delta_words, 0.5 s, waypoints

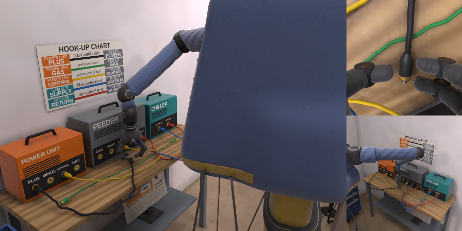R -232 682 1346, -3 99 11, -97 -1 -23, 28, tips 0 -26 159, 15 24 160, -15 25 160. Base. Camera 719, 0 31 95, 100 1 0

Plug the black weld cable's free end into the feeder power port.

R left 3 down 3 away 1 tipaway 0 close 6t500504500i500497500m500496500 B500500500
